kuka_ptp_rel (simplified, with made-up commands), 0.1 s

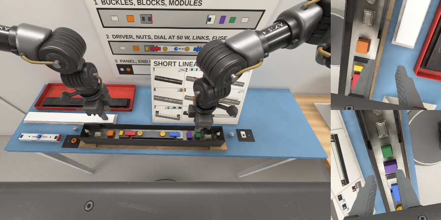R joints 102 15 -111 131 -70 -2 115, 373 -122 998, 0 -1 -100, -100 3 0, 31. L joints 105 35 -117 127 -69 -1 88, 424 240 998, 1 0 -100, 100 -2 1, 31. Torso joints 815. Base. Head 0 57. Camera 120 1 1497, 54 0 -84, 0 -100 0

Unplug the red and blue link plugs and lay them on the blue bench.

R: PTP_REL {A1 -0.69, A2 -3.19, A3 0.38, A4 -2.21, A5 -0.01, A6 0.09, A7 1.13}
L: PTP_REL {A1 -0.65, A2 -3.48, A3 0.17, A4 1.61, A5 0.50, A6 -1.26, A7 4.90}
SET_torso({t1 3.2})
